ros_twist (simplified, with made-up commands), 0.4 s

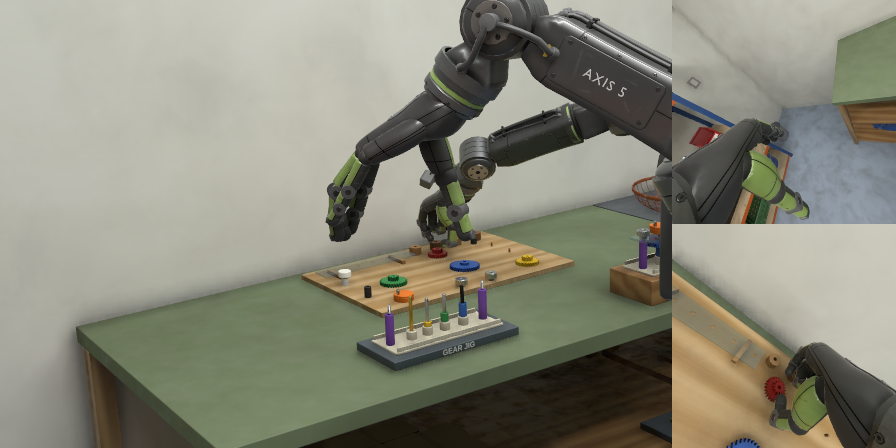R 568 -573 880, 3 -2 -100, 78 -63 4, 17, tips 17 24 107, 17 69 108, 6 44 74, -10 40 66, -21 39 59. L 313 474 1224, 0 0 -100, -100 0 0, 96, tips 15 12 123, 21 -106 124, 4 -106 125, -13 -107 122, -28 -104 102. Base. Camera 6 1472 1517, 34 -90 -26, -94 -34 -6

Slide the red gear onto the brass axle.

right_twist: {linear: {x: 0.000, y: 0.000, z: -0.025}, angular: {x: 0.00, y: 0.00, z: 0.00}}
right_gripper: {position: 0.017}
right_thumb: {thumb_x: 0.000, thumb_y: 0.000, thumb_z: 0.000}
right_index: {index_x: 0.000, index_y: 0.000, index_z: 0.000}
right_middle: {middle_x: 0.000, middle_y: 0.000, middle_z: 0.000}
right_ring: {ring_x: 0.000, ring_y: 0.000, ring_z: 0.000}
right_little: {little_x: 0.000, little_y: 0.000, little_z: 0.000}
left_twist: {linear: {x: 0.000, y: 0.000, z: 0.000}, angular: {x: 0.00, y: 0.00, z: 0.00}}
left_gripper: {position: 0.096}
left_thumb: {thumb_x: 0.000, thumb_y: 0.000, thumb_z: 0.000}
left_index: {index_x: 0.000, index_y: 0.000, index_z: 0.000}
left_middle: {middle_x: 0.000, middle_y: 0.000, middle_z: 0.000}
left_ring: {ring_x: 0.000, ring_y: 0.000, ring_z: 0.000}
left_little: {little_x: 0.000, little_y: 0.000, little_z: 0.000}
cmd_vel: {linear: {x: 0.000, y: 0.000}, angular: {z: 0.000}}
